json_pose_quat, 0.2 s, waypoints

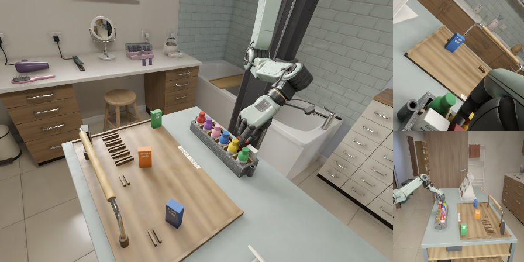R 445 300 97, 2 -12 -99, 99 -15 4, 7, tips 20 38 148, 21 75 150, 8 54 76, -14 52 67. Base. Camera 966 550 527, -57 -55 -61, -75 65 12
{"arm": {"position": [0.445, 0.300, 0.097], "rotation": [0.051, 0.759, 0.649, -0.030], "gripper": 0.007, "thumb": [0.020, 0.038, 0.148], "index": [0.021, 0.075, 0.150], "middle": [0.008, 0.054, 0.076], "ring": [-0.014, 0.052, 0.067]}, "base": [0.000, 0.000, 0.000]}

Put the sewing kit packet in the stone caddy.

{"arm": {"position": [0.444, 0.300, 0.091], "rotation": [0.046, 0.759, 0.649, -0.024], "gripper": 0.000, "thumb": [0.021, 0.046, 0.146], "index": [0.022, 0.067, 0.148], "middle": [0.008, 0.053, 0.076]}}
